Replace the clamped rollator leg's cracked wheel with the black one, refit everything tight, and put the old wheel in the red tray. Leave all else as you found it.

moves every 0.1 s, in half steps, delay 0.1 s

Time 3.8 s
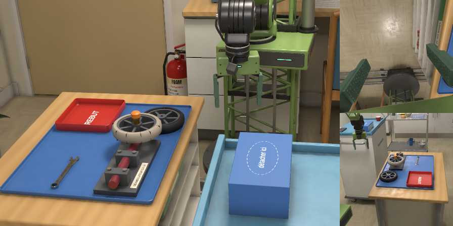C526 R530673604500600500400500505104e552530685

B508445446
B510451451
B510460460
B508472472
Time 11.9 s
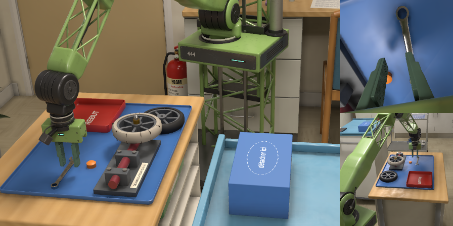C526 R415711589501600501402501521032e462580670

R477508479
R490502490
hold
hold
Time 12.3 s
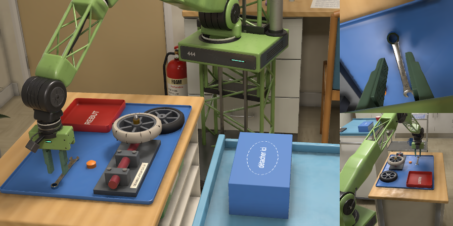C526 R409712584501600500402500521032e459587668

hold
R500518500500502500487
R498534502
R498538502500502500500
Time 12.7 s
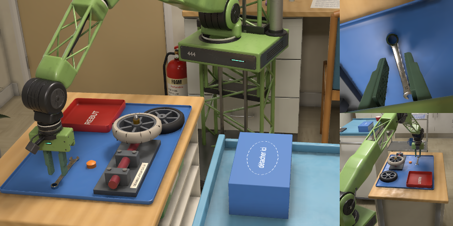C526 R409714584500600500402500522024e459588667

R500528500
R502514498
R500506500
hold
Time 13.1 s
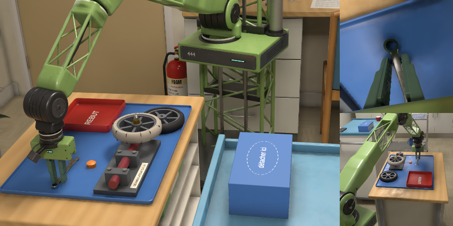C526 R409720584500600500403500523019e458591666

R500500500500500500481
hold
hold
hold
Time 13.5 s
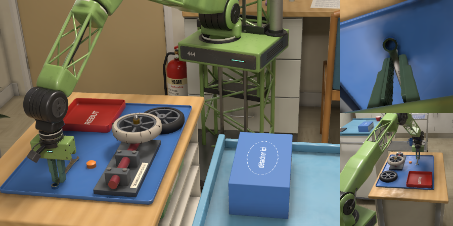C526 R409720584500600500403500523013e458591666

hold
hold
hold
hold
R500486500
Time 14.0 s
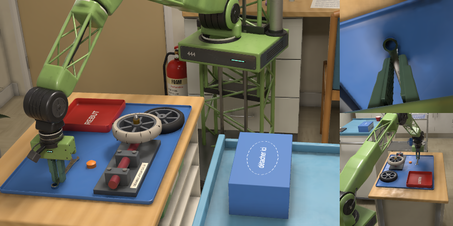C526 R409720584500600500403500523012e458591666

R502468502500502500500
R508440508500512500500
R520420514500524500500
R539412528500536500500
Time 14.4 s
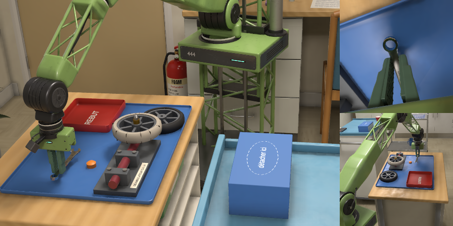C526 R410711585500600500404500529012e459586668

R554418539500544500500
R567430551500548500500
R574446555502550500500
R571468552502548500500
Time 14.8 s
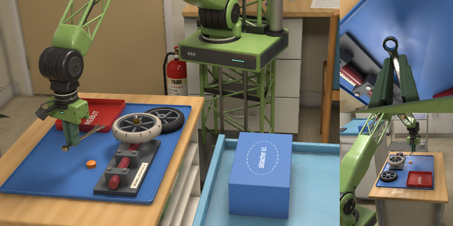C526 R423694594499600499419500559012e468567676

R561488544502546498500
R540506530502540498500
R520512516502532498500
R507512505502518500500
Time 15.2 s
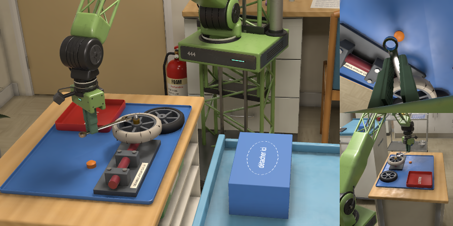C526 R434692602500600500442500582012e475556682

hold
R500500500
hold
hold
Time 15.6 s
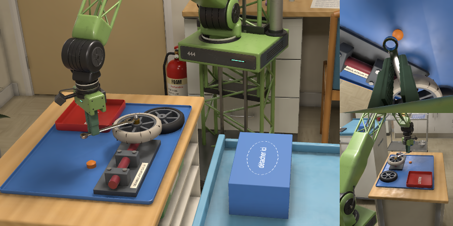C526 R434693603500600500447500584012e476556681

R503498503
R506500507
R508500508
R508500508
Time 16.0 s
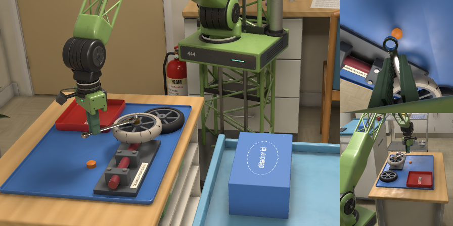C526 R435693604500600500446500584012e476555682

R508498508
R508498510
R511500512
R510498508
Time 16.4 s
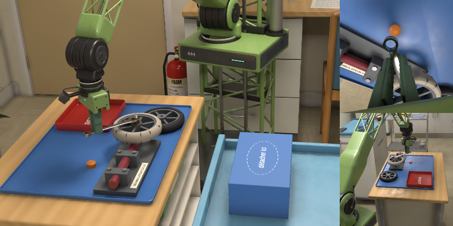C526 R437693606500600500447500585012e477553683

R507500505
hold
hold
hold
R505498495500492498500
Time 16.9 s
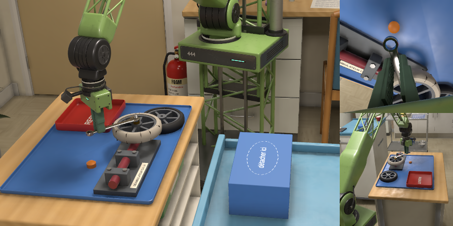C526 R438693606500600500446500584012e478553683

R510498488500484498500
R514500480500476500500
R519500477500472500500
R523500474498468500500
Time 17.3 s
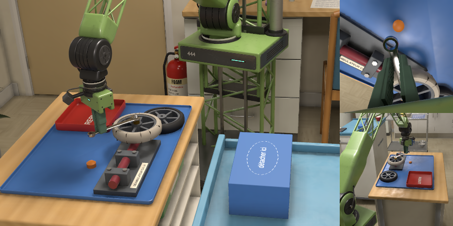C526 R439693604500600500438500579012e478554682

R525500474498466500500
R527500475498466500500
R528500477498468500500
R529500481498468498500
